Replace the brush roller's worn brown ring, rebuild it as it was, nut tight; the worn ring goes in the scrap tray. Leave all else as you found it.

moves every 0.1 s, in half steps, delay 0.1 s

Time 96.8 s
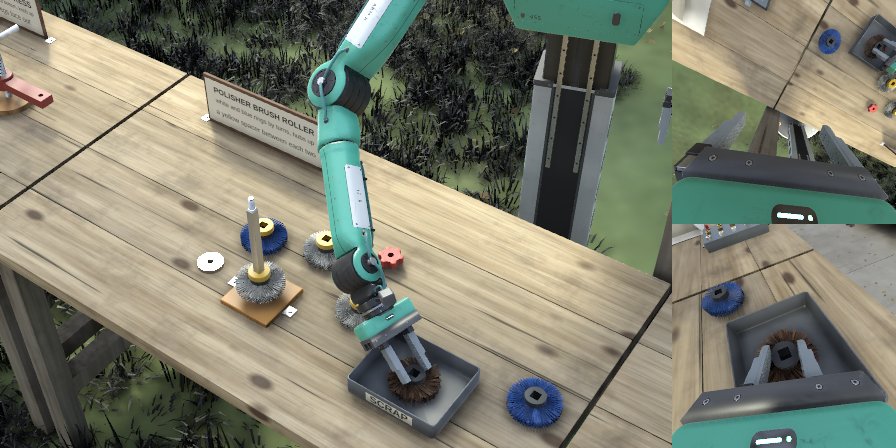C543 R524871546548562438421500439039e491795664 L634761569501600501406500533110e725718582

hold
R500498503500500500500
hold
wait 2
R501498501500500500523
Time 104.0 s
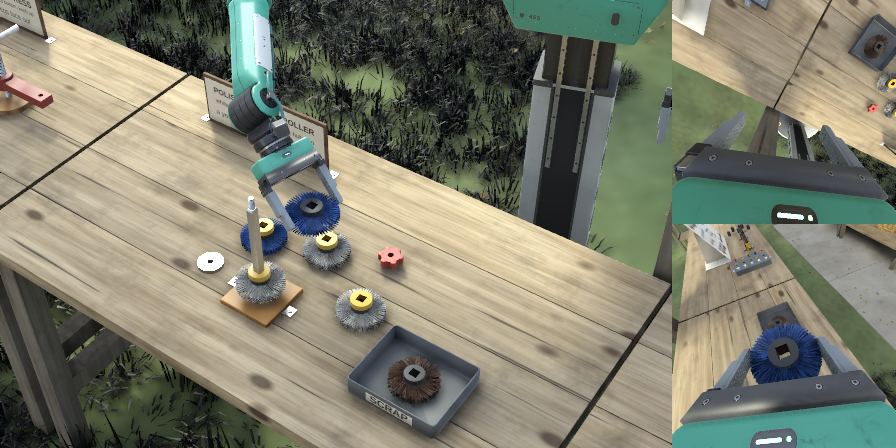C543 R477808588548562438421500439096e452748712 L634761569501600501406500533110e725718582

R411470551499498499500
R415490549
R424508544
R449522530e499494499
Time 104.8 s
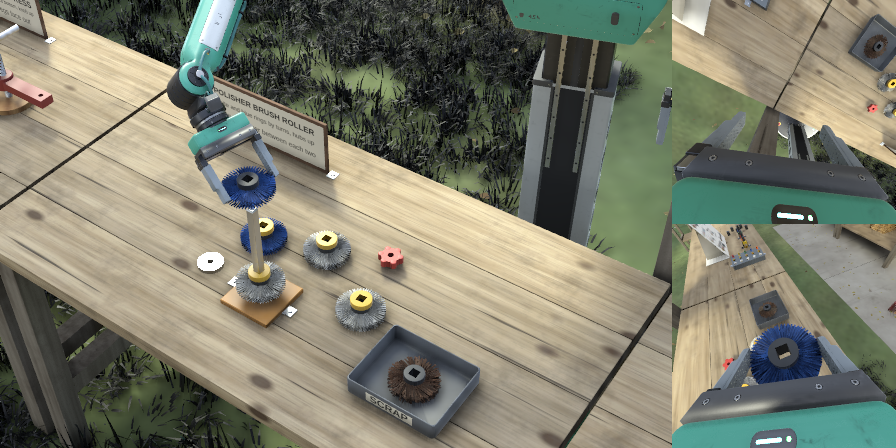C543 R451807603549562438421500438096e452742721 L633761569501600501406500533110e725718582

hold
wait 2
R506498500
hold
hold
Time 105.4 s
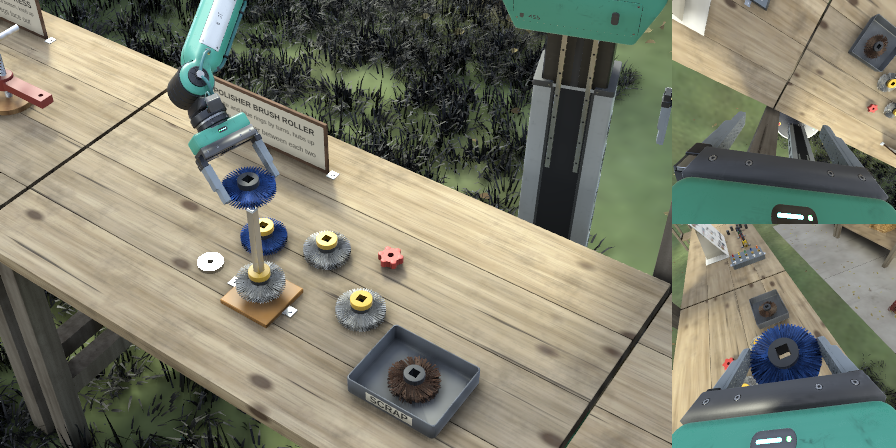C543 R451807603549562438421500438096e451742721 L633761569501600501406500533110e725718582

hold
R503510503
R503526503500502500500
R503536500
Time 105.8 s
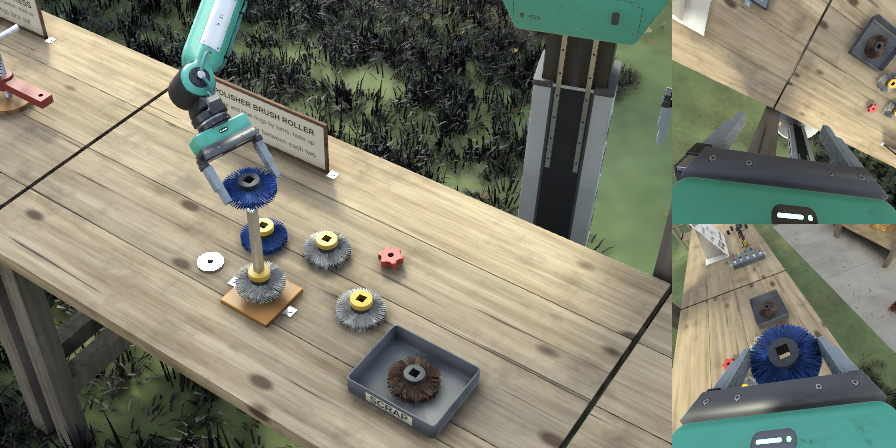C543 R451808603549562438421500438096e452742721 L634761569501600501406500533110e725718582

R501538499
R503540500
R503540503
R503540503
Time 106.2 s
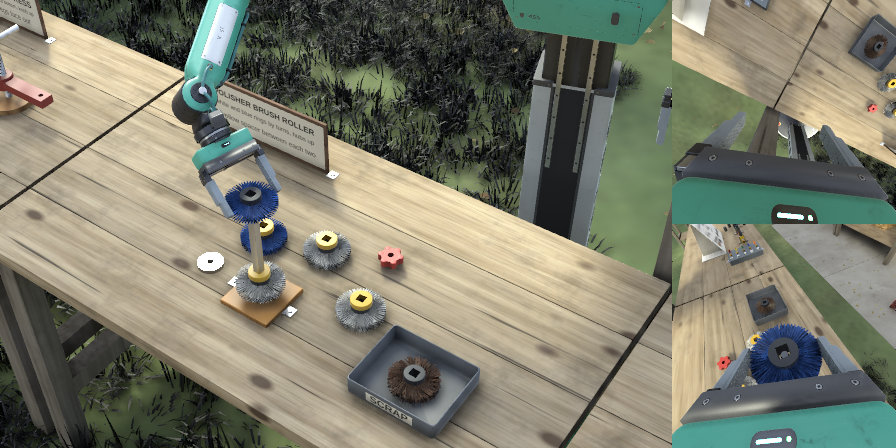C543 R451816602548562438421500439096e452746719 L633761569501600501406500533110e725718582

R504544502
R501554501
R501566501
R501586501
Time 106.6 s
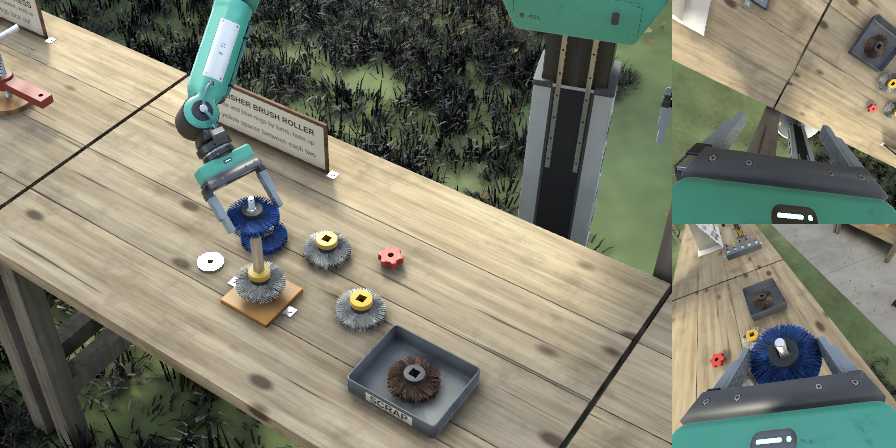C543 R451827603548562438421500439096e453752716 L634761569501600501406500533110e725718582

R501600501
R503604503
R503592503e522558461
R503564503
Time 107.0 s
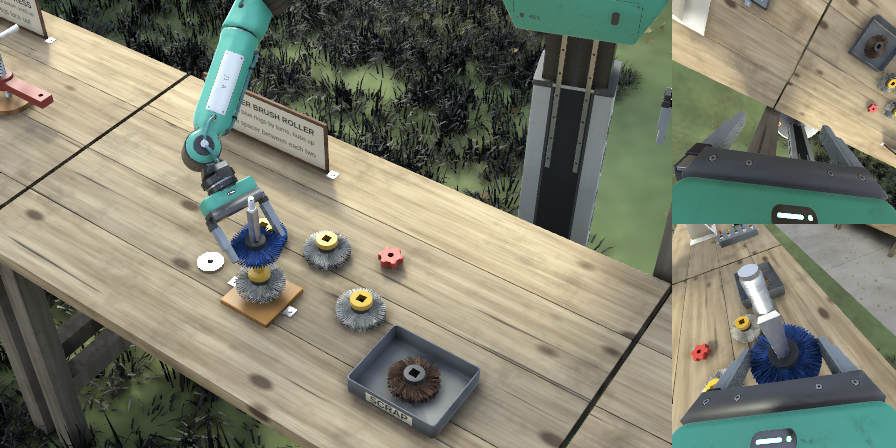C543 R451847603548562438421500439096e457764710 L634761569501600501406500533110e725718582

R503536503
R503514503
hold
hold
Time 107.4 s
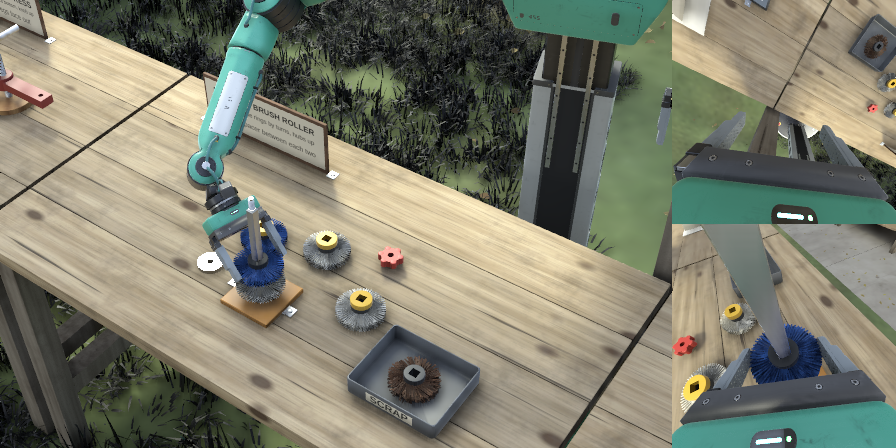C543 R451857603548562438421500439096e460770706 L634761569501600501406500533110e725718582

R501496501500500500514
hold
hold
hold
